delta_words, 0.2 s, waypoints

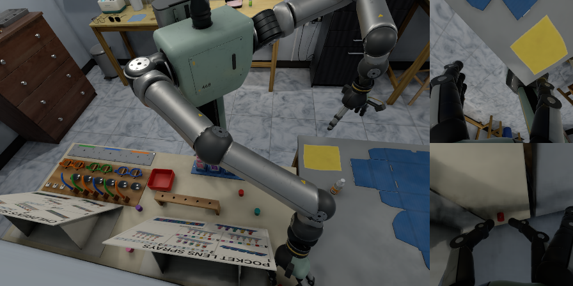R 108 771 38, -25 83 -50, 86 -4 -50, 24, tips 0 -22 145, 23 103 129, 0 20 146, -23 103 129. L 441 667 584, 0 100 1, -85 0 -52, 126, tips 0 76 145, 23 -74 147, 0 -74 147, -23 -74 147. Base. Camera 1557, -9 79 60, 99 12 0

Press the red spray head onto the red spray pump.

R down 9 away 1 tipaway 0 open 1t500500500i500500500m500500500r500500500 L right 0 tipaway 0 B500500501
